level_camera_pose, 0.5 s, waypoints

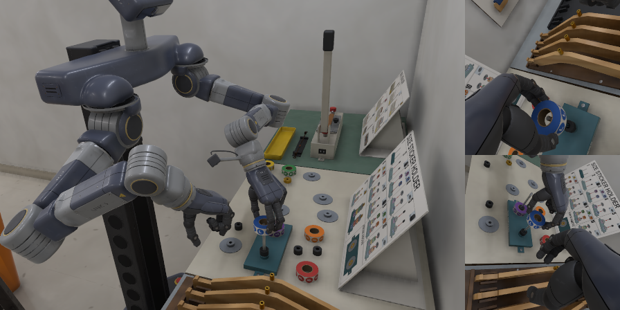R -77 489 607, 1 100 0, 79 -1 61, 44, tips 15 17 124, 24 76 125, 6 76 125, -10 40 66, -21 39 59. L 51 564 741, 0 100 0, -53 0 85, 49, tips 15 -15 124, 24 -78 126, 6 -78 125, -10 -43 56, -22 -41 51. Base. Camera 697, -2 45 89, 100 5 0
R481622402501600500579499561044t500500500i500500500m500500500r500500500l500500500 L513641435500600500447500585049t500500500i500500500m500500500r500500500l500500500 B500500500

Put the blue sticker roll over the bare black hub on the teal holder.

Rt500499500l499500499 L513659435500600500447500585035t502482498i499509499m500509498r501501501l501501501 B501499500
